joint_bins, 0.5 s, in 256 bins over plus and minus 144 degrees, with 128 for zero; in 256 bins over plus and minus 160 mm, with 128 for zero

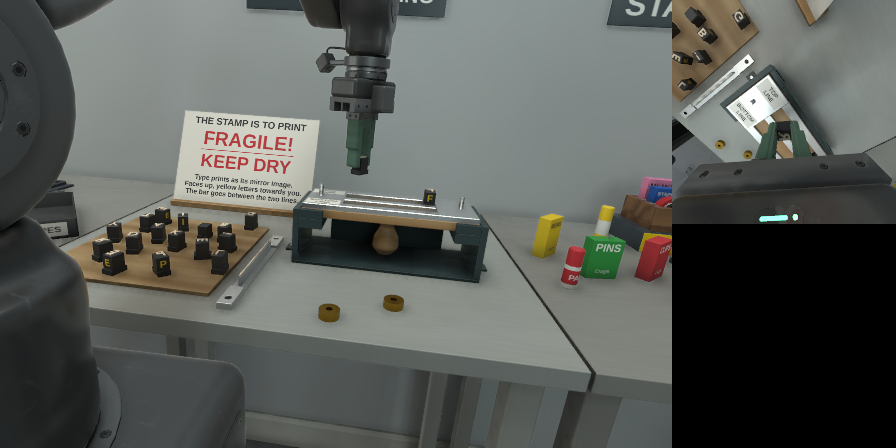R joints 13 43 75 0 62 -71, 584 -182 148, 0 1 -100, 85 -53 -1, 18. Torso joints 468. Base. Camera -85 -207 251, 95 8 -31, 10 -99 6

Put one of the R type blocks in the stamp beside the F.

135 131 124 128 129 98 28 128 128 128 128
